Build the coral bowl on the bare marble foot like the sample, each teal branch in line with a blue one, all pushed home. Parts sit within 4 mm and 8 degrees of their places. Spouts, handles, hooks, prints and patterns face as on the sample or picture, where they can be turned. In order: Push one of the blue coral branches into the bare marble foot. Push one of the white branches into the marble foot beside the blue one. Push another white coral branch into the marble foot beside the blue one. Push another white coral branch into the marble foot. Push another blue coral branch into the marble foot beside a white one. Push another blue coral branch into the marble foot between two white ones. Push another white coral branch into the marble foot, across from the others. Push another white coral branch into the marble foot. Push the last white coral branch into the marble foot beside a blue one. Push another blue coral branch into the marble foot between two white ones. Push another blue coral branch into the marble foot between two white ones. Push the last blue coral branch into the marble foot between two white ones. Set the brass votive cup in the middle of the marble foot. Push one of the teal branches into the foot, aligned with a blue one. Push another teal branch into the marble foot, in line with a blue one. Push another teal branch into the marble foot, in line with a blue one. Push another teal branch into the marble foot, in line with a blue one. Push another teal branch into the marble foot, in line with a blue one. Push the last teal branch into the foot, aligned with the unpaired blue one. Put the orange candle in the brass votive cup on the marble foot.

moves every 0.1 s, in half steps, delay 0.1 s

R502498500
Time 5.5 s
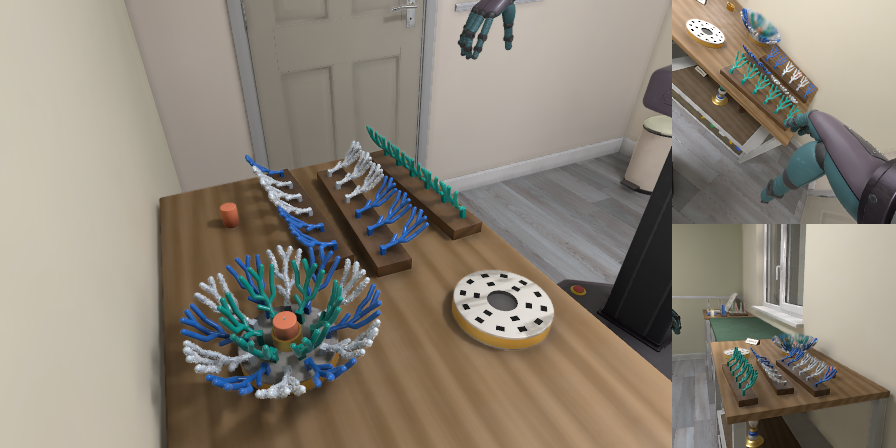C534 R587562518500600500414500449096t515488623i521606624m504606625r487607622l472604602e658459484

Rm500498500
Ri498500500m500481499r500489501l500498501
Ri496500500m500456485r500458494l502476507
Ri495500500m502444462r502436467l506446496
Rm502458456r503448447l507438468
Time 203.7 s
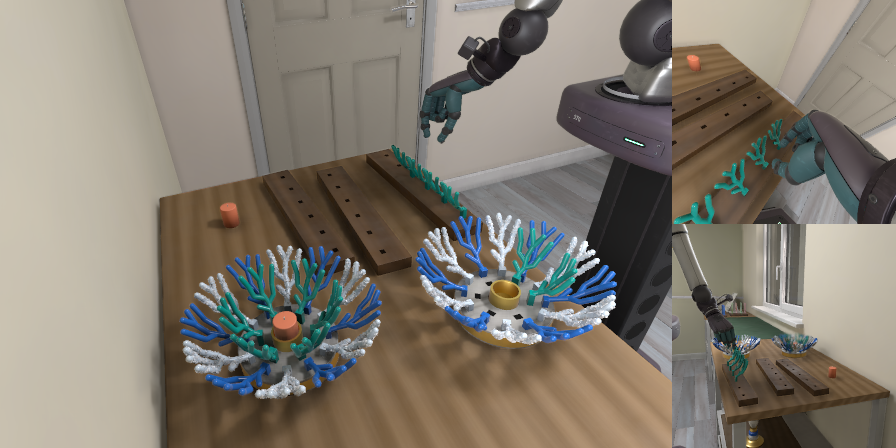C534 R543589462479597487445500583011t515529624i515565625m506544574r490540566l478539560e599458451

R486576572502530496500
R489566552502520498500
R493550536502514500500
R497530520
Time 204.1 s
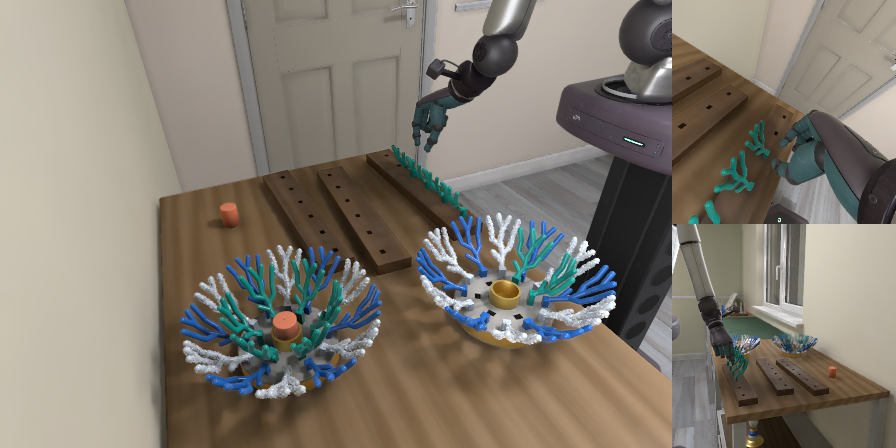C534 R541600473480597491460500591011t515529624i515565625m506544574r490540566l478539560e584466458

hold
R502504504500502500500
hold
hold
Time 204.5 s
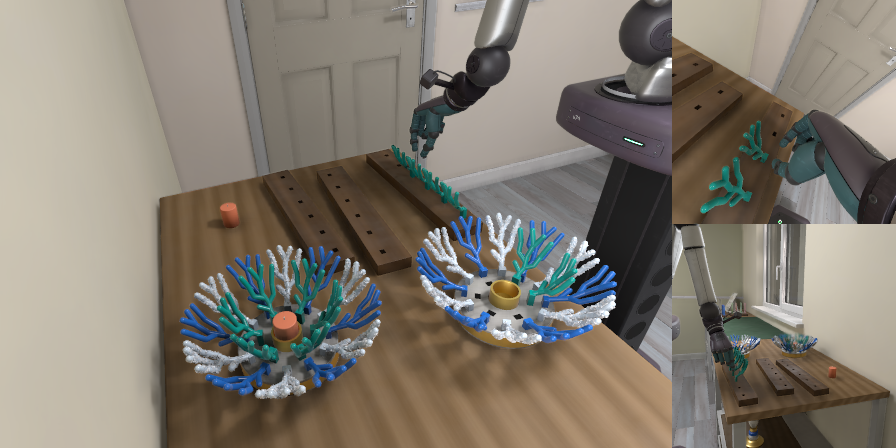C534 R540603475479597492462500592011t515529624i515565625m506544574r490540566l478539560e582468459

hold
R498506498
R494514496
R488526492
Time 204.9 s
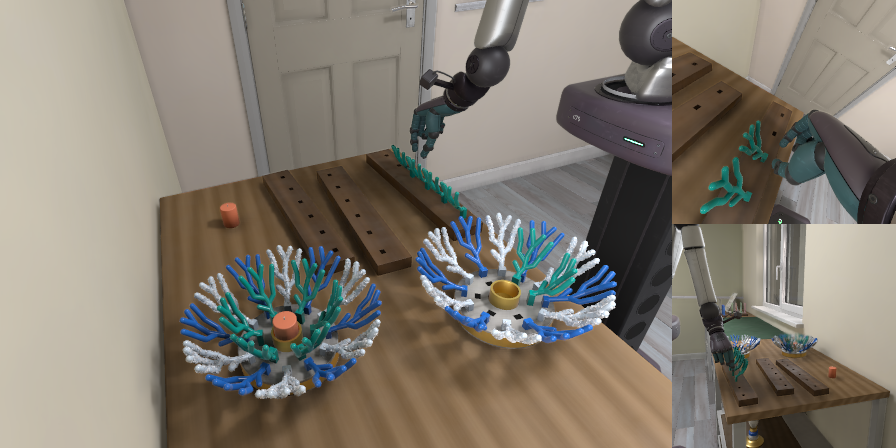C534 R540604475479598492462500593011t515529624i515565625m506544574r490540566l478539560e581468459

R484536490
R484544490
R488546492t500504500i500495500
R492538496
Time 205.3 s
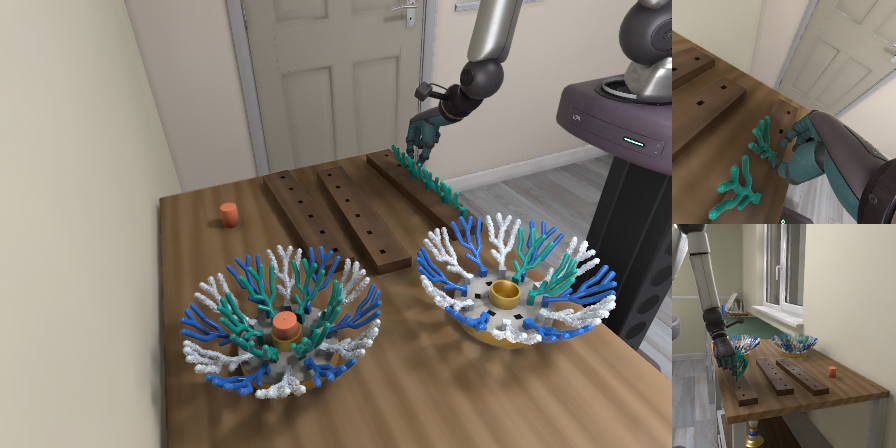C534 R537610473480598492462500593010t515529624i515564625m506544574r490540566l478539560e574474461

R498528498t500504500i500495500
R500516500t500504500i501495500
R502508500i501495500
Rt500503500i501495500
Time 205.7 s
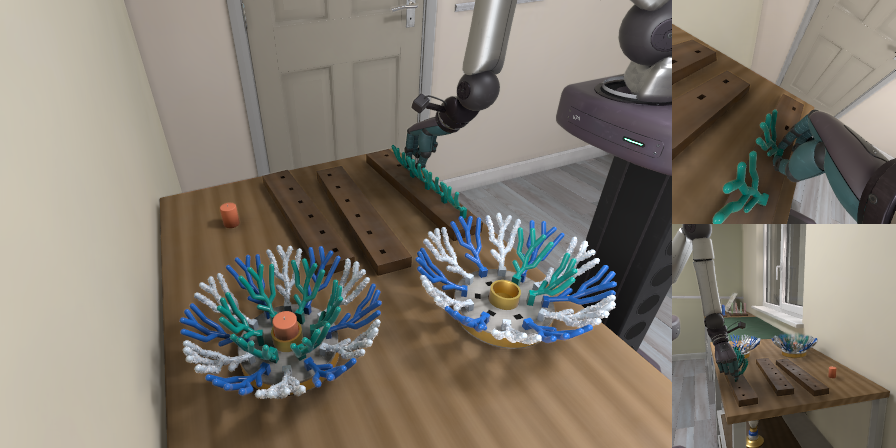C534 R537614473479597492462500593002t515534624i516558626m506544574r490540566l478539560e571478462

Rt500501500i500498499
Rt501506498i501493497m500500499r500501498l501500499
Rt501512496i502488495m500500497r500500497l501500497
Rt501514495i502487495
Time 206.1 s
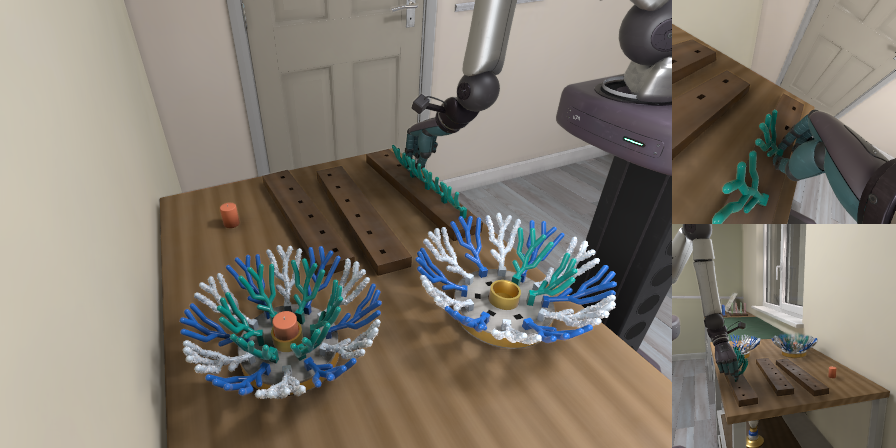C534 R537614473479597492462500593000t516535624i516557625m506544573r490540565l479539558e571478462

Ri502487495m500500497r500500497l501500497
R502496500m500500497r500500497l501501497
R502490500t501512496m500500497
R502478500m500500497r500500497l500500498
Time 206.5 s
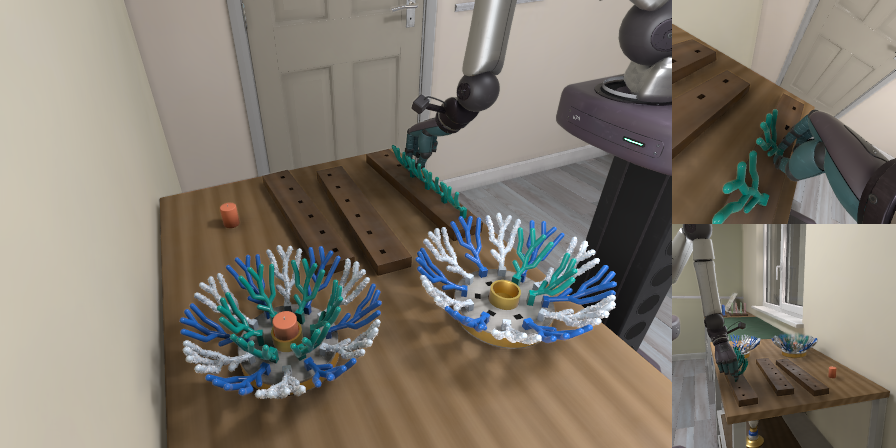C534 R537614473479597492462500593000t515536624i516557625m506544569r490540561l479540555e571477462

R502466500m500500497l500500498
R502452498500496500500
R504440494498490500500m500500497r500501497l500501498e560448486
R506432482498478500500e574442486
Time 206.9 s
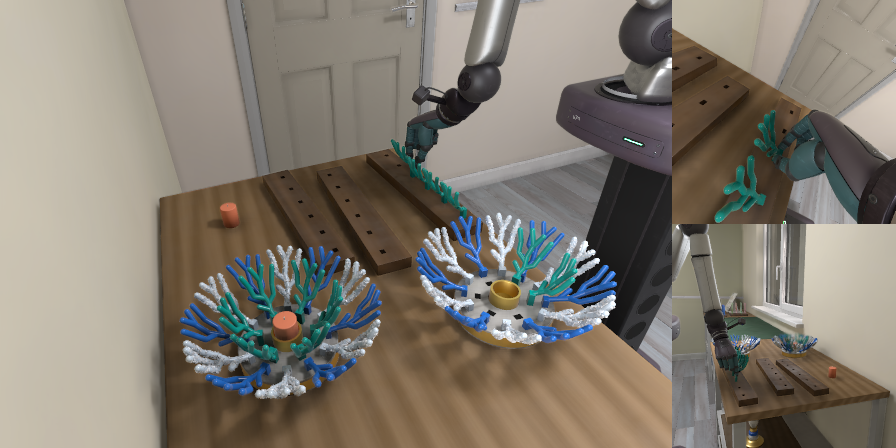C534 R537607473480597491461500592000t515535624i516557625m506544566r490540559l479540553e577472459

R509430470500464502500
R511430454500446502500m500501497r500501499l500501499
R512432440500430502500
R514434428498418502500
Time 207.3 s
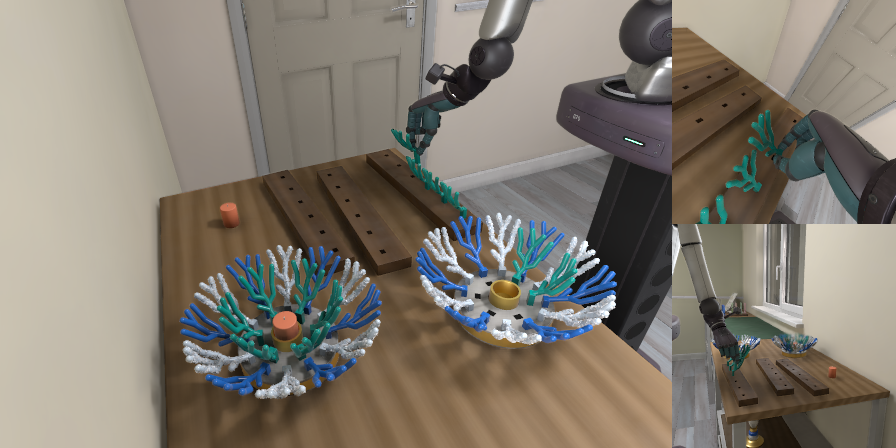C534 R538596466482597486439500579000t515535624i516557625m506545563r490541557l478541551e590463458

R516434422498412502500r499501499l500501500
R516438426498412502500
R514446434498418500500
R514454442500426500500
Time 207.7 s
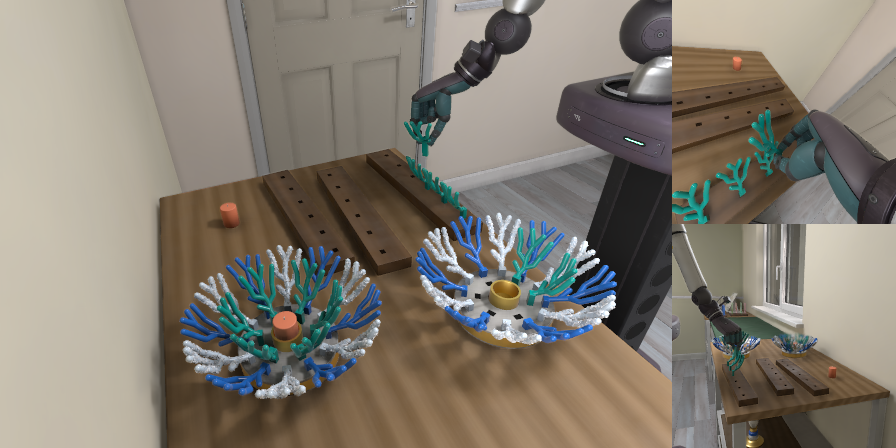C534 R540587454489597478410500544000t515535624i516557625m506545562r490542556l478542551e606457460

R513462446500430500500
R511468450498430500500
R507472450498428500500
R505476454496424502500
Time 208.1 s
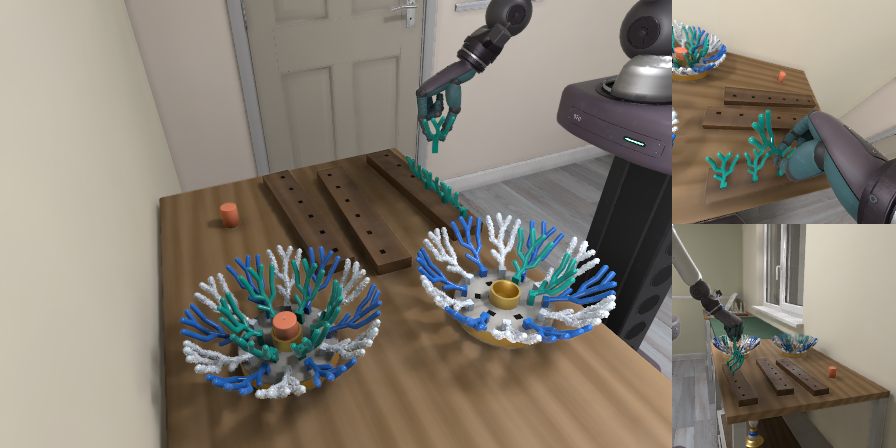C534 R543582445500597476400501507000t515535624i516557625m506545562r490542556l478542551e616459473

R503480454496416502500
R501486456496412504500
R501490456496408504500
R501494454496408502500
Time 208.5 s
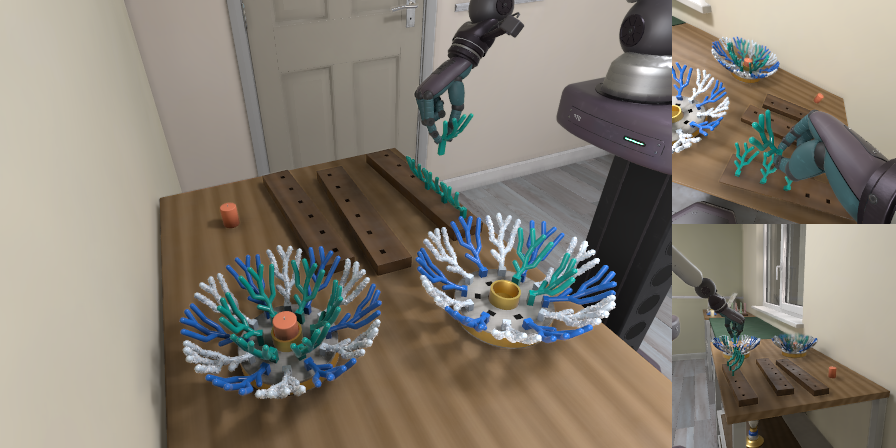C534 R544580438510597477408501461000t515535624i516557625m506545562r490542556l478542551e621478503

R503496452496406502500
R505498450496406500500
R509498448498406500500
R509500450498406498500
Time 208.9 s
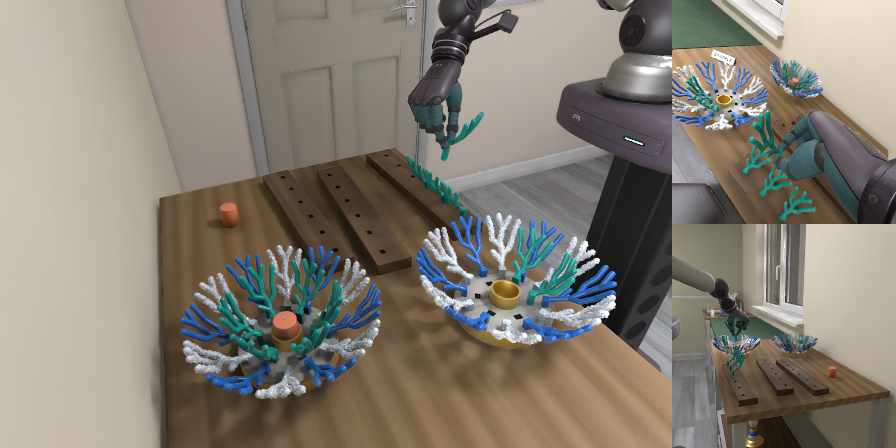C534 R544579431520597483438499421000t515535624i516557625m506545562r490542556l478542551e611502518

R509500450498406498500
R509500452498406498500
R509498452498406498500
R511498454500406498500e377556451
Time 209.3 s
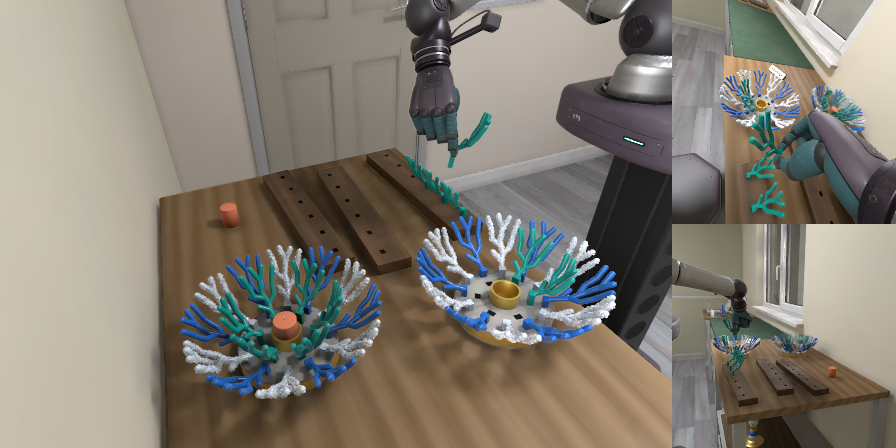C534 R546580424526596495484499401000t515535624i516557625m506545562r490542556l478542551e593515517

R511498454500406498500
R511500454500406498500
R511500454500406498500
R511500454500406498500
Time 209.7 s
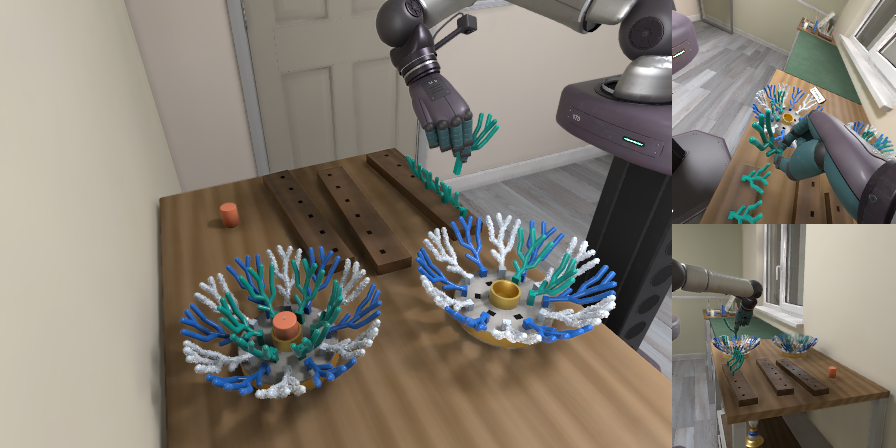C534 R547580417526596508535499406000t515535624i516557625m506545562r490542556l478542551e574522507

R511500454502408498500e399518401
R513502454502408498500e405518393
R515508450502410498500e413520388
R516520442502412498500e419522380
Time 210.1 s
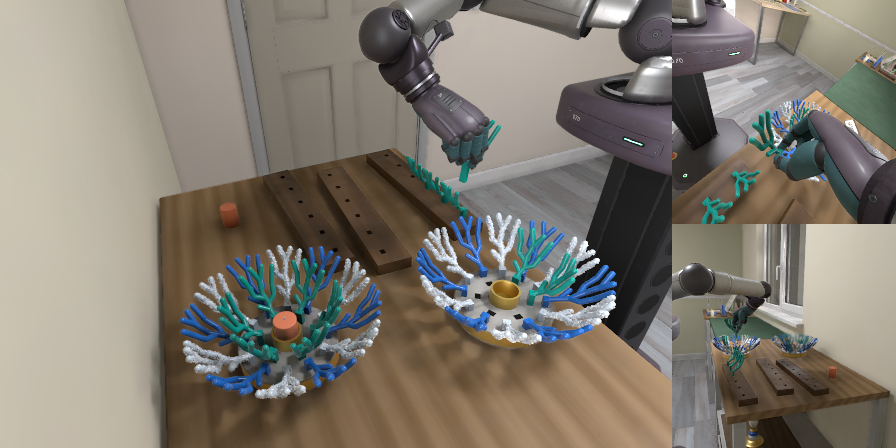C534 R548580410520596521575498434000t515535624i516557625m506545562r490542556l478542551e559524491

R518536433502416498500
R520556421502420498500
R522572411502424500500e440520352
R523584405500428500500e452504343
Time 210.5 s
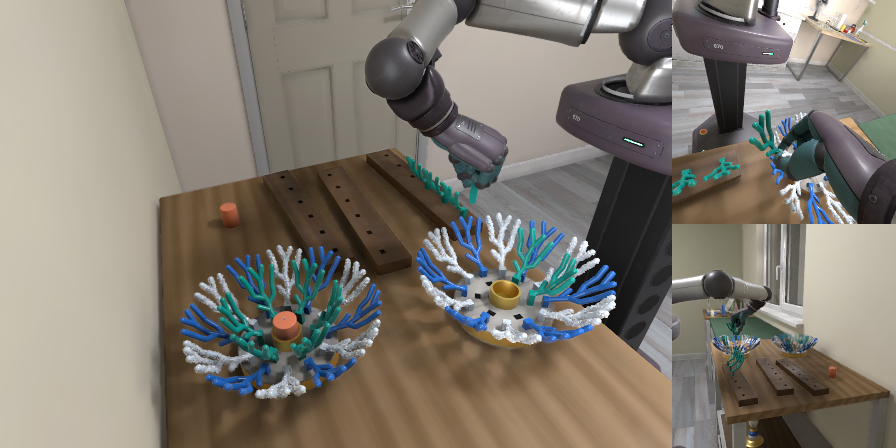C534 R550588399510595528596498473000t515535624i516557625m506545562r490542556l478542551e548529470

R523586405500430500500
R522582411500438500500e474514347
R520574421500444500500e486508360
R516558440500456502500e495504388
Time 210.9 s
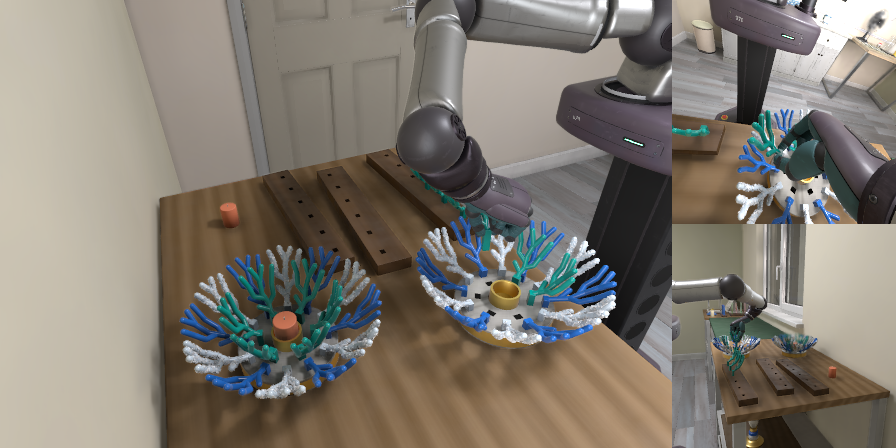C534 R553601385500595531600497508000t515535624i516557625m506545562r490542556l478542551e543530446

R513542458500468502500e500504420
R507522476
hold
hold
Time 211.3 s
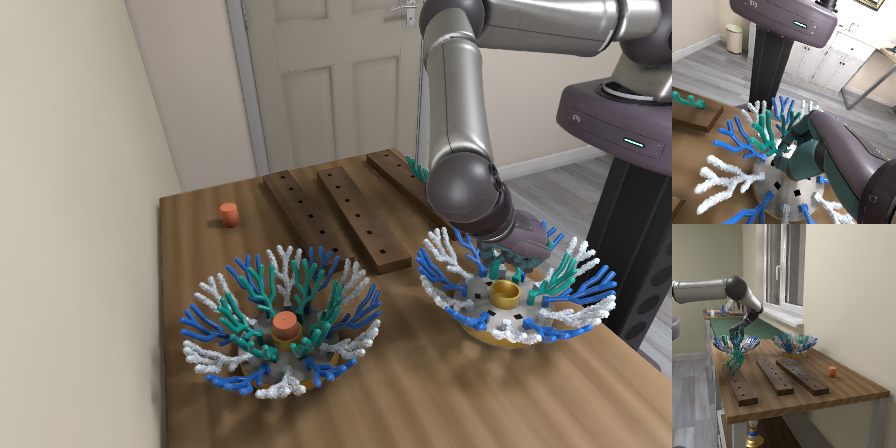C534 R554606379495595531598498522000t515535624i516557625m506545562r490542556l478542551e543530436

hold
hold
R500502502502500502500
R500504500506500502500
R500508500510500504500
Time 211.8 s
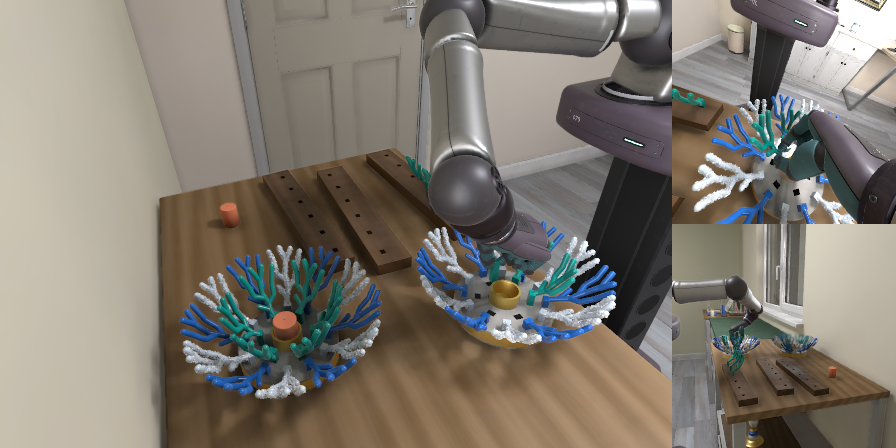C534 R554607379495595531597498522000t515535624i516557625m506545562r490542556l478542551e543530435

R500510500512500504500
R500512500510500504500
R500512502
R500512502
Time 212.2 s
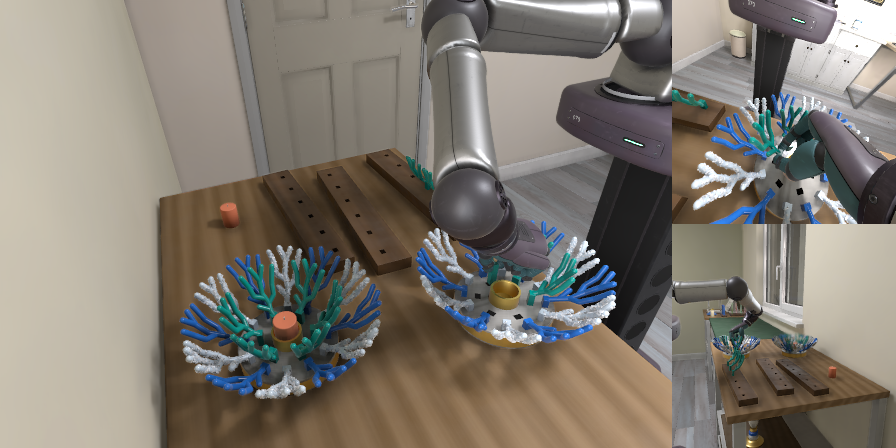C534 R554608379493593537597498522000t515535624i516557625m506545562r490542556l478542551e543531432

R500512502
R502510502
R502508502
hold
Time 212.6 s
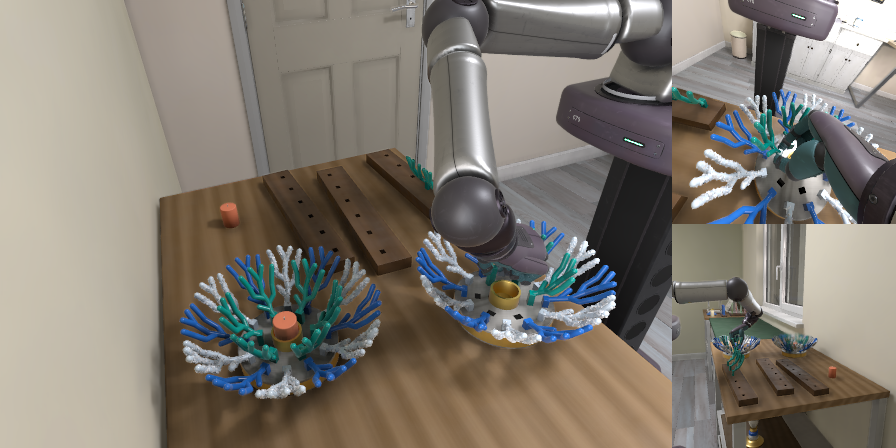C534 R554610379493593537597499522000t515535624i516556625m506545562r490542556l478542551e543532431

hold
R500510502t502516494i502485494r500501500
R500516502500500500500t503522491i504479491m500500501
R502522500t503523490i504478490
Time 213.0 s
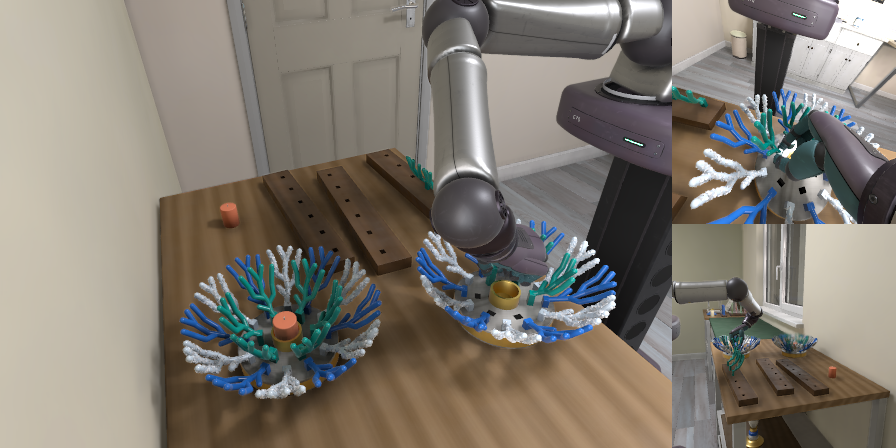C534 R554610379493593537597499522000t516536623i516556625m506545563r490543556l478542551e543532431

R502530502i504477490
R500538502
R500542506
R498542506t500520492i503475488m500500499
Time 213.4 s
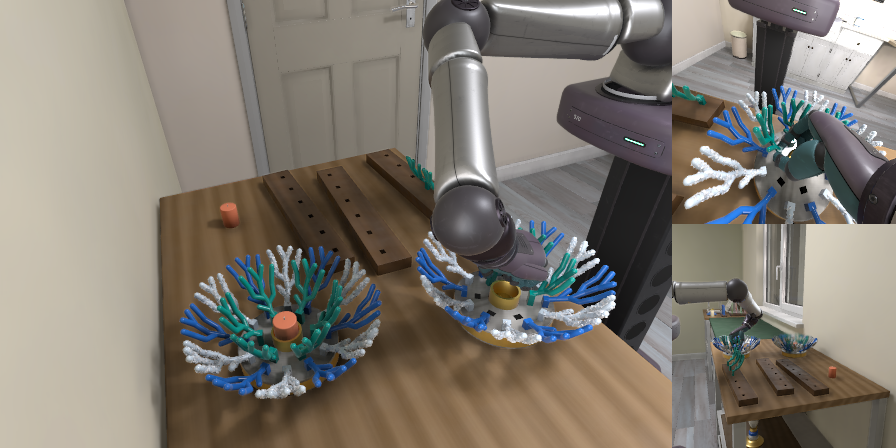C534 R554613379493592538597498522000t518538623i518557626m506545563r490543556l478542551e543534430

R498542508
hold
hold
R500528506
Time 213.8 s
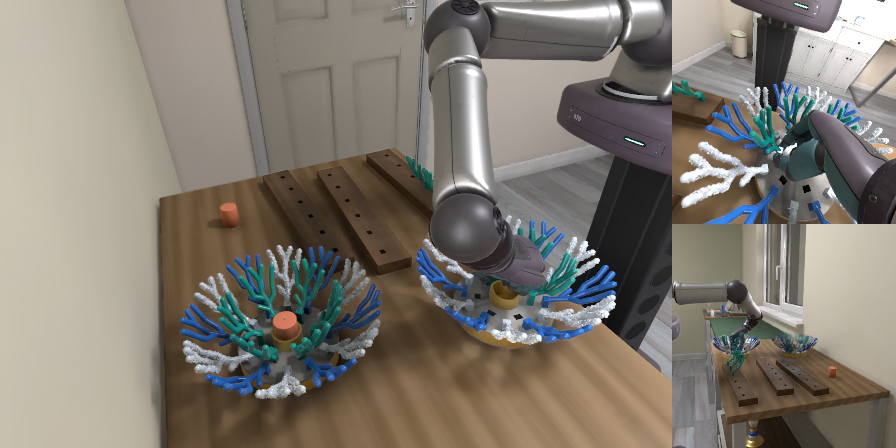C534 R554615379493592538597498522000t518537623i516556625m506545562r490543556l478542551e543534429

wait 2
R500512502
R500498500t500517494i503482493e500502504
R500498500t500506498i501494498e498504504
R502498500t500499500i500501500
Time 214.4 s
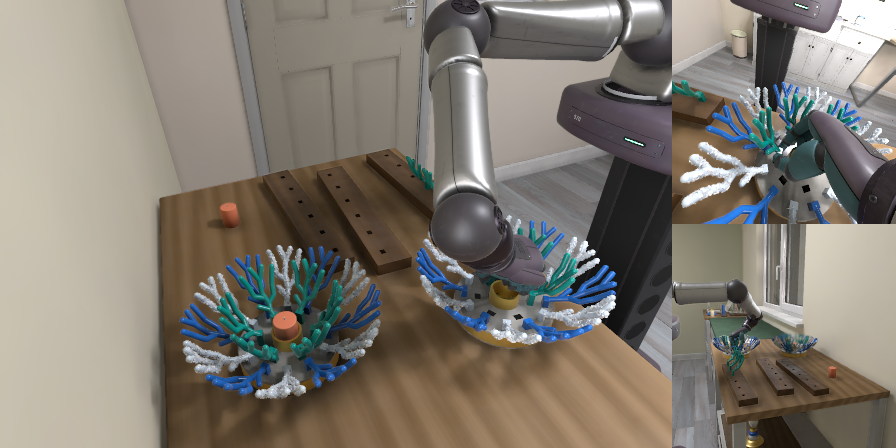C534 R554614379493592538597498523000t517536623i516556625m506545562r490543556l478542551e543534430

Rt501498500i500502500
hold
hold
hold
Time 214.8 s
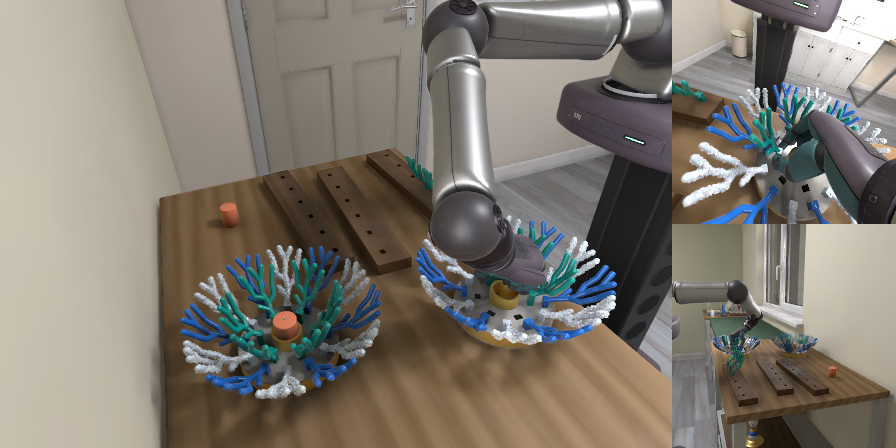C534 R554614379493593537597499522003t518534623i516559625m506545562r490543556l478542551e543535430

hold
R502492502
R500480504t500497500i500503500
R500456508500506500500
R498432514500516500500
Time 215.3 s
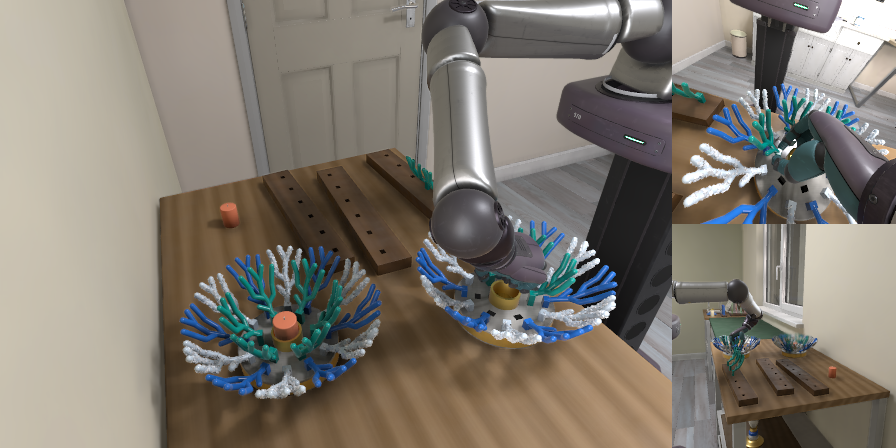C534 R554612379493593537598498522006t518532623i516560625m506545562r490543556l478542551e543533431

R497400524498530500500t498498500i499503500m500499505r500499502l501498503e502444562
R495378536498544500500t498498501i499503500m500498507r500498506l500499503e504436584
R493368548498560500500t498498501i499503500m500499508r500499505l501498505e511430610
R494372556498572500500m500500504l500499502e521426625
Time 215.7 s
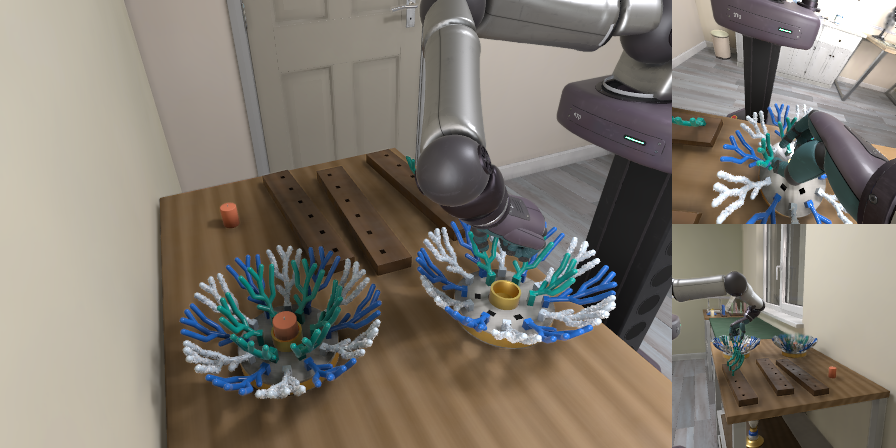C534 R553595383500593537600499502010t516529624i515564625m506543569r490541561l478541554e543523442

R492394558498580500500t499499500m500501504r500500502l500500502e530436635
R492420560498586500500m500500502r500500502l500500502e538450639
R492452560498592500500m500500502
R492476560498596500500m500500502r500500502
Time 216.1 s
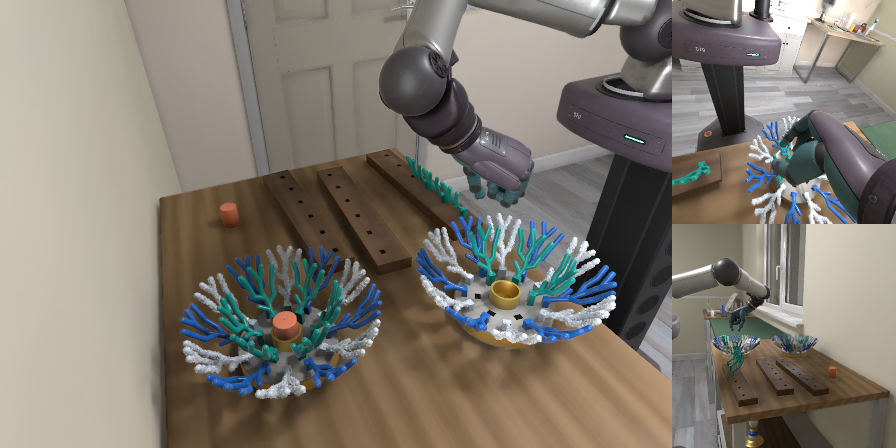C534 R552581392516593532591499458011t515528624i515565625m507544572r490541563l478540557e548514464

R494490560496596502500r500500502l500500502
R494496558496596502500
R494498558498596502500r500499501l501500501
R494498558498598502500r500499501l501499501e601466623
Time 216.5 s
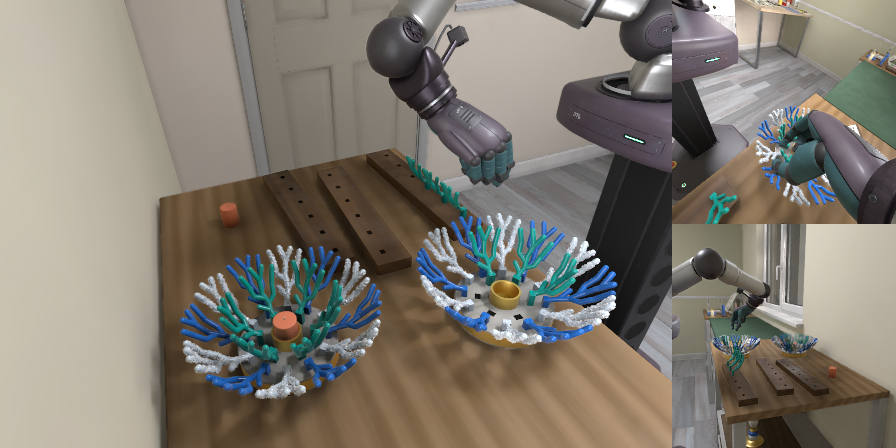C534 R551580401528594519558499418011t515528624i515565625m507544574r490541565l478540559e560509485

R496498560498598504500e611464613
R498500560498598504500
R498500560500598504500
R498500558500596504500
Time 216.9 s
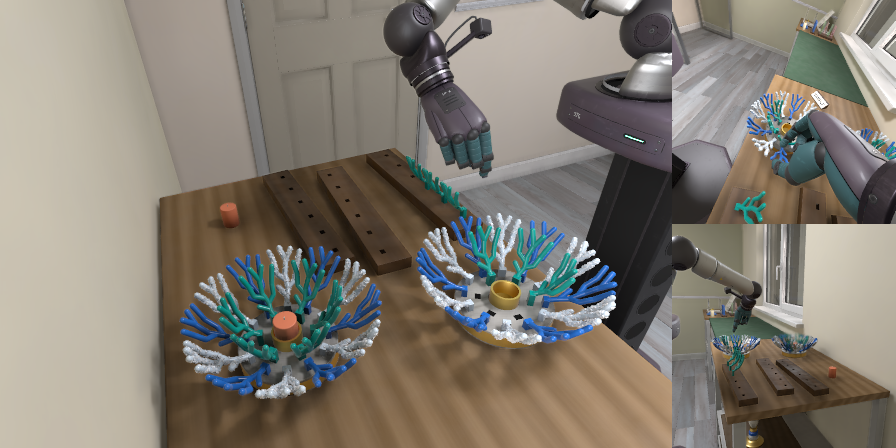C534 R551580409532595502508499400011t515528624i515565625m507544574r490540566l479539560e578502502

R498498558500596504500
R500498556500596504500
R501498554500598504500
R501500550502598504500
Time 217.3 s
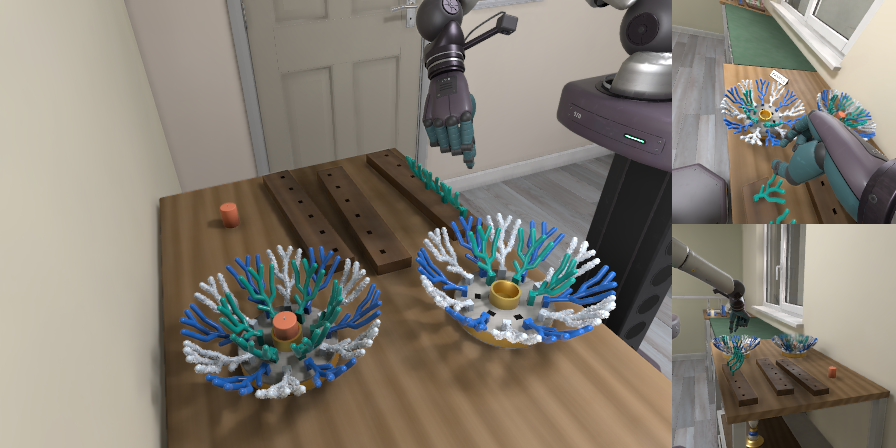C534 R550579417527595486457499410011t515528624i515565625m507544574r490540566l479539560e598491508

R501500546502598504500
R501500542504596502500
R501500540504596502500
R501500538504596502500
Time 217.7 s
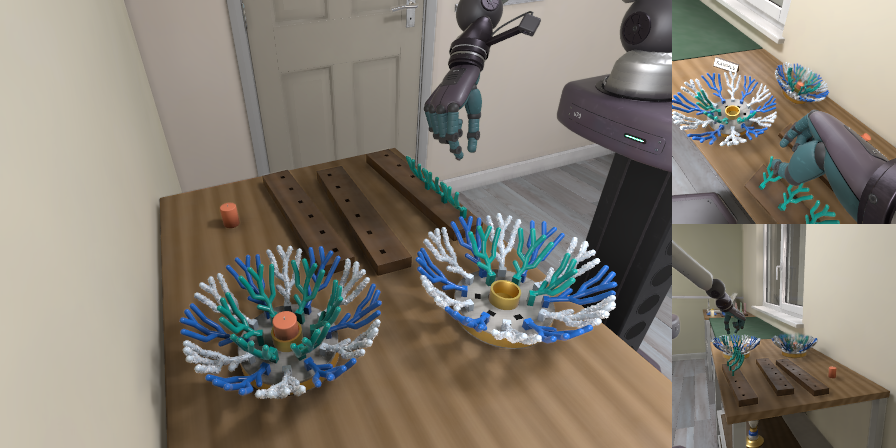C534 R549579424516596476417500444011t515528624i515565625m507544574r490540566l479539560e613474499

R501500538504598502500
R503500538504598502500
R503500536504594502500
R501500536504592502500
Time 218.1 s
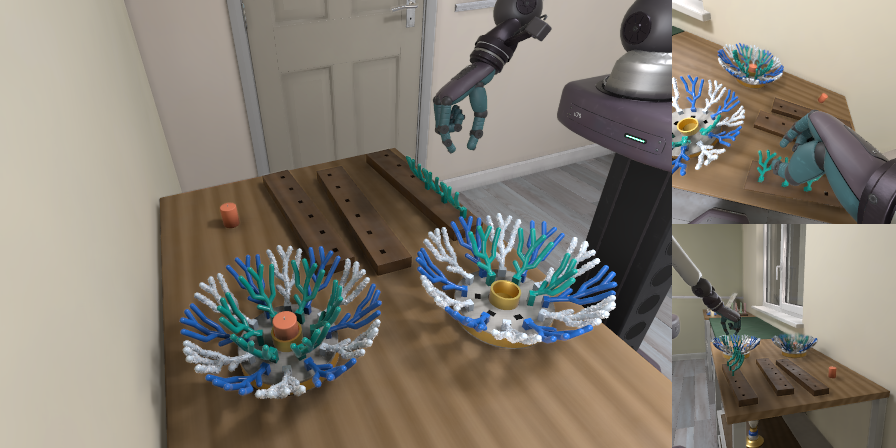C534 R549580429503596473400501493011t515528624i515565625m507544574r490540566l479539560e617458474

R497502538504588502500e498458352
R495506542504586502500e487478392
R497520552504584500500e460498443
R498540566504584498500e422516490
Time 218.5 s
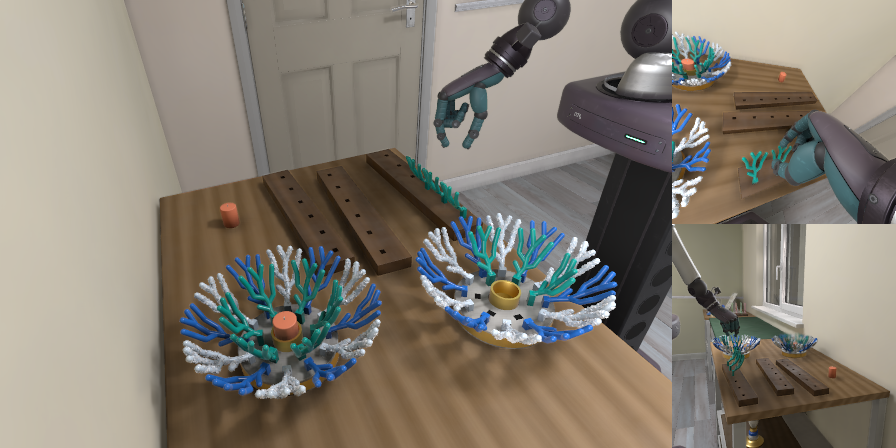C534 R548581435489596476408500539011t515528624i515565625m507544574r490540566l479539560e615453455

R500564580504586496500
R499584592504586496500
R499592594504582494500
R498590588504574494500
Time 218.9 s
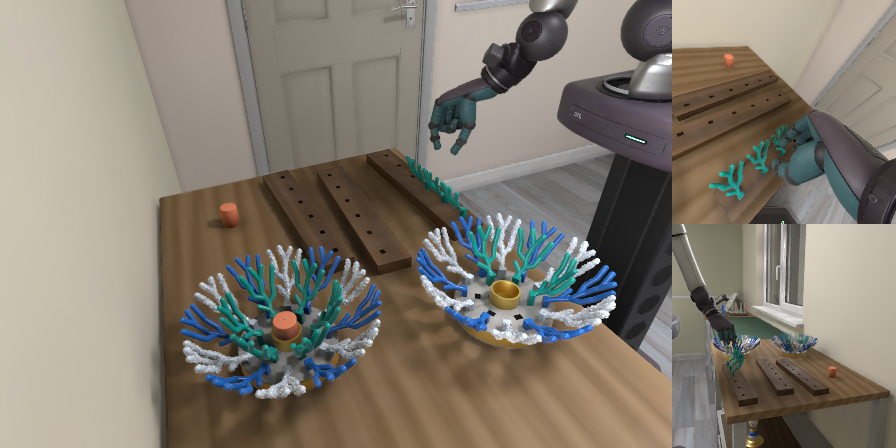C534 R547591449481597484435500576011t515528624i515565625m507544574r490540566l479539560e596460462

R500578572504560496500
R499560554504546498500
R501540536502530498500
hold
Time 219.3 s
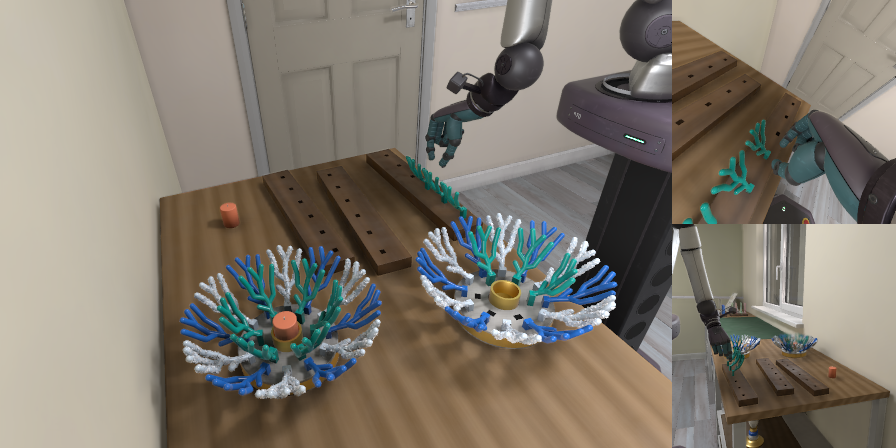C534 R546602459479597491459500591011t515528624i515565625m507544574r490540566l479539560e581470467

hold
hold
hold
R496506498
R492514496
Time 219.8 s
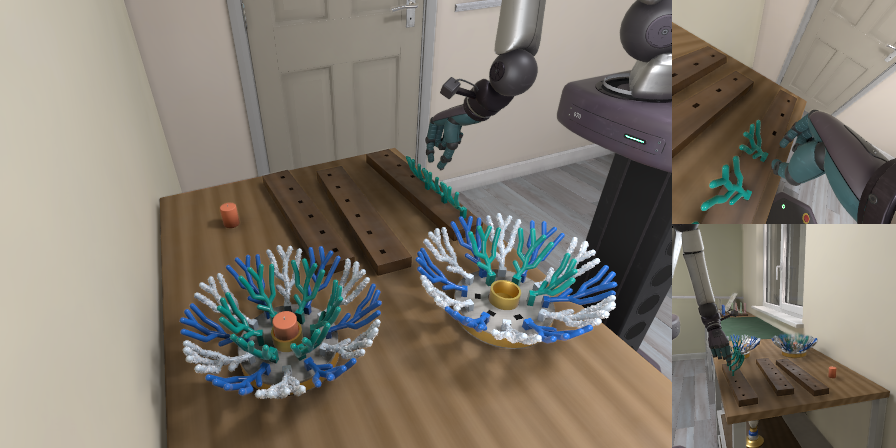C534 R546603460479597491462500592011t515528624i515565625m507544574r490540566l479539560e580471468

R488528494e464534513
R484538492e454546517
R484546492
R486546494t500504500i500497500
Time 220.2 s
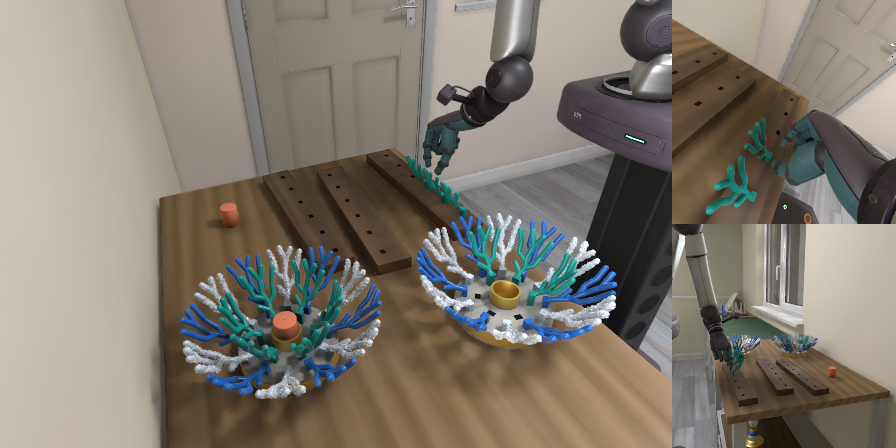C534 R544607459480598491462500592011t515528624i515565625m507544574r490540566l479539560e574477470

R494538496
R498528498i500497500
Rt499503500i500496500
Rt499503500
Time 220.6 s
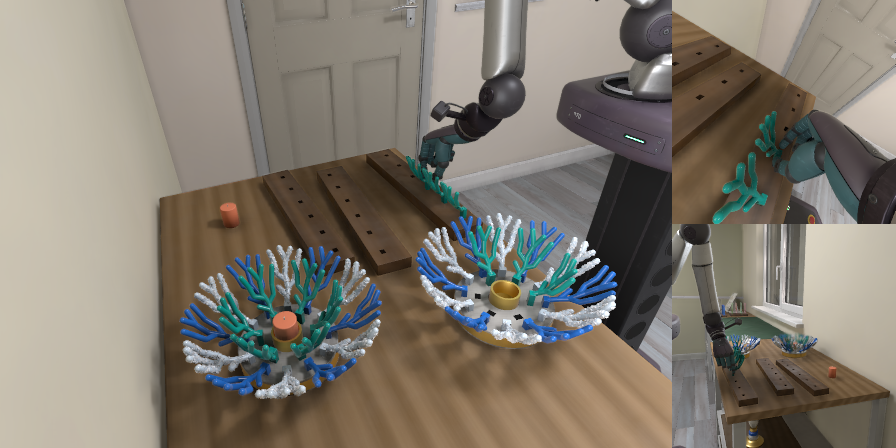C534 R543613458480598491462500592006t516532624i515562625m507544574r490540566l479539560e569483471

Rt500503500i501496500
Rt500503500i500496500
Rt500503500i500496500
R502500500t500501499i500498499
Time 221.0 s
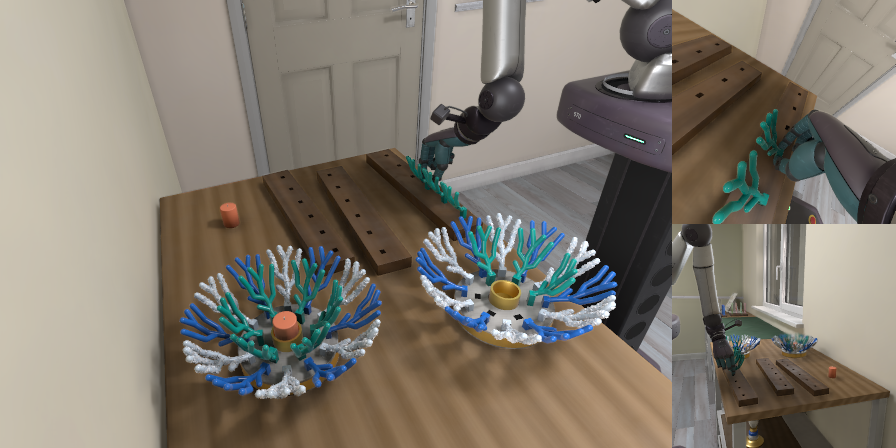C534 R543614458479597491462500592002t515534624i516559626m507544574r490540566l479539560e568483471

Rt501507498i501494498m500500499r500500498l500500498
Rt501512496i502489496m500500497r500500497l501500497
R502500500t501513496i502488496
Rt501513496i502487495m500500497r500500497l501501497
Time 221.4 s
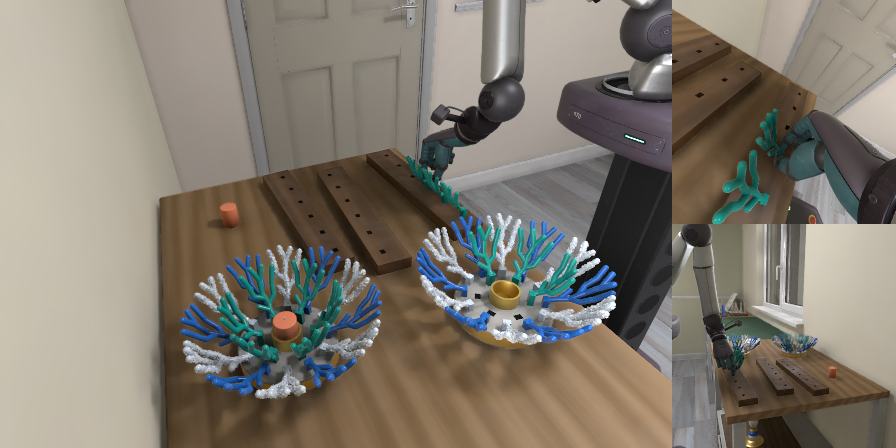C534 R543614458480597491462500592000t515536624i516557625m507544572r490540564l479539558e568483471

R502500500m500500497r500500497
Rm500500497l500500498
Rm500500497r500500497l500500498
hold
Rm500500497r500501497l500501498
hold
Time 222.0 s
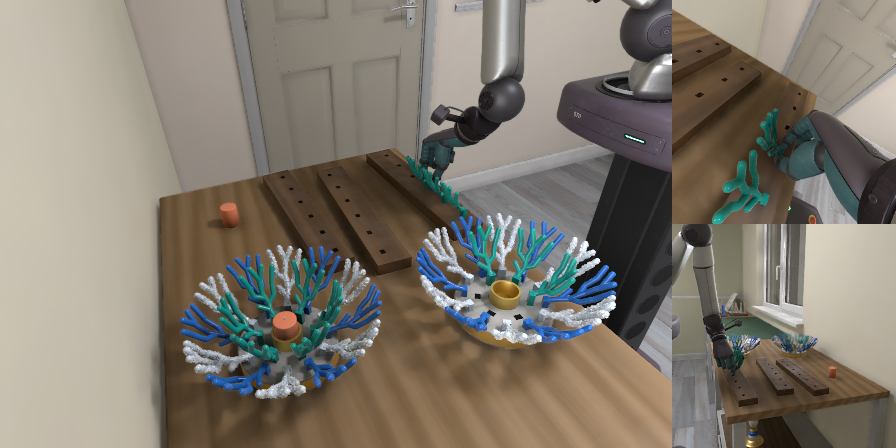C534 R543614458480597491462500592000t515536624i516557625m507544566r490540558l479540553e568483471

R502498500
R502492500m500500497r500501498l500501498
R502480500
R502466500
R502450496m500501499r500502499
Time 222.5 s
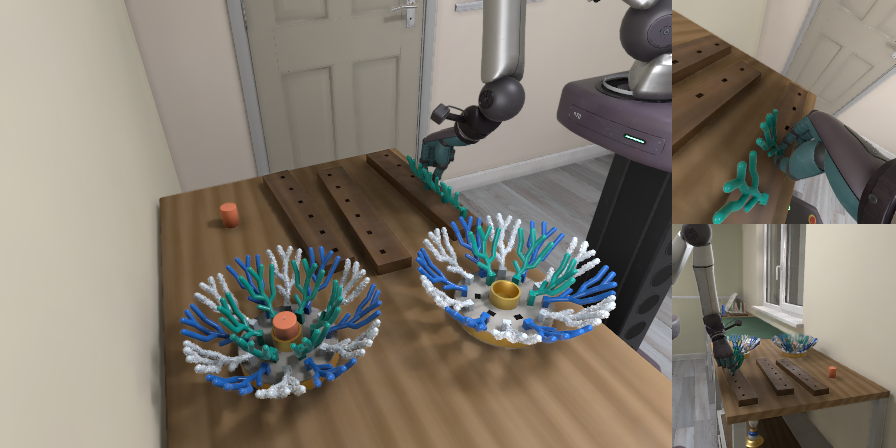C534 R543613458480598491462500592000t515536624i516557625m507544563r490541556l478541551e570481470

R504436490500502502500
R503422476500506502500
R505408458500508502500e581422452
R506396434500512502500
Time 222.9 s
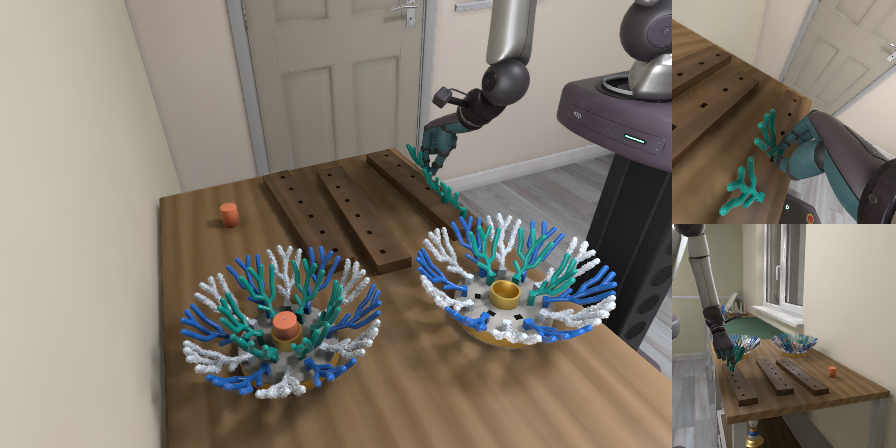C534 R543603456479597492463500593000t515536624i516557625m507545563r490543556l478541551e580470465

R508386414500516502500
R507386396498520502500
R509392382498524502500
R510408370498528502500
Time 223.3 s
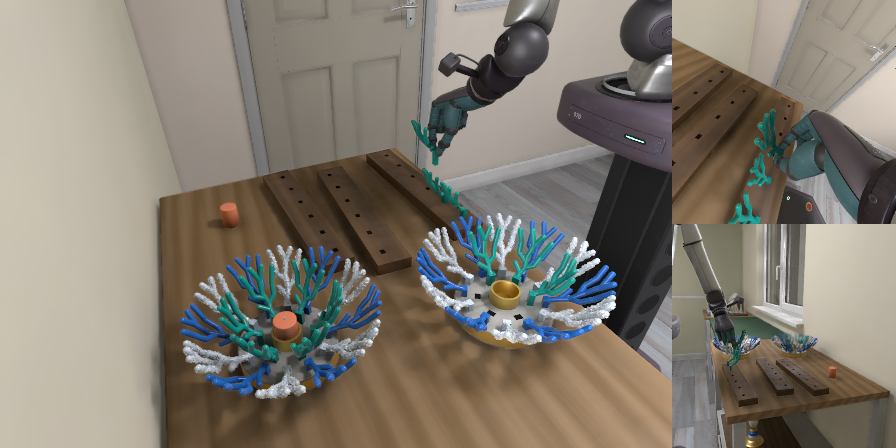C534 R543585443476597494472499596000t515536624i516557625m507545563r490543556l478541551e594459454

R512428358498534502500
R514452346500540504500e434526444
R513474336500544504500
R513490332502546504500
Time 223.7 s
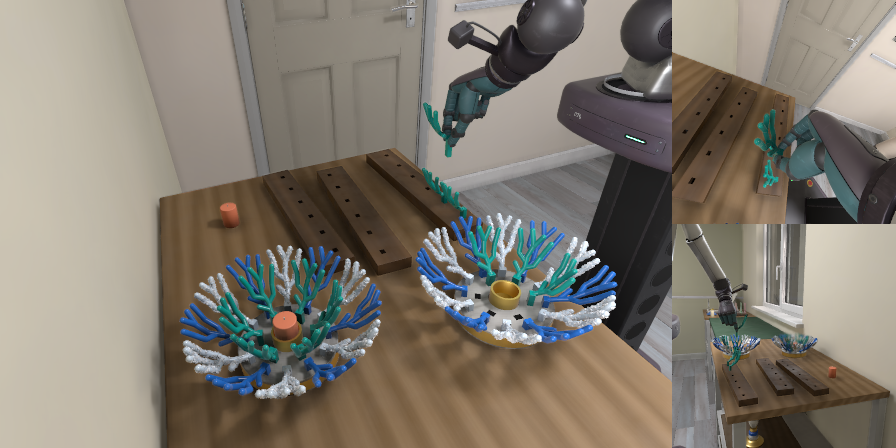C534 R545574421473596498490499599000t515536624i516557625m507545563r490543556l478541551e588461445

R513500330502544504500
R514512340502540504500
R514526356502536504500
R511548380500528504500
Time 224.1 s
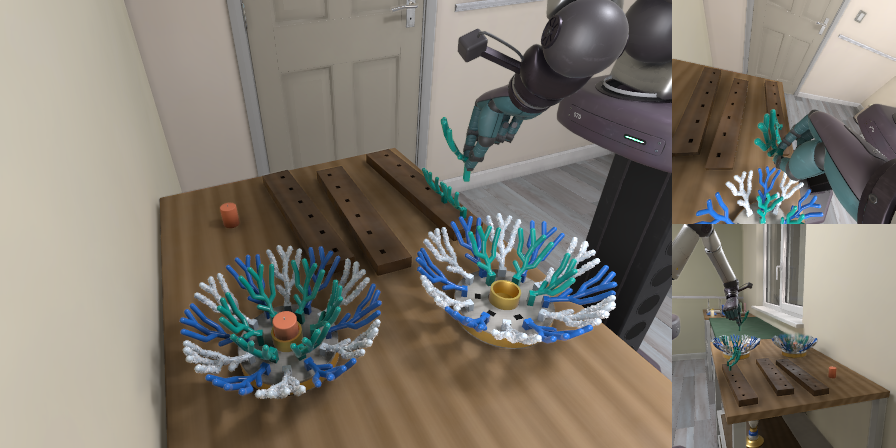C534 R546574395472596506514498599000t515536624i516557625m507545563r490543556l478541551e573473428

R509574404500522502500
R506596426500514502500
R504612444500510502500
R505616456
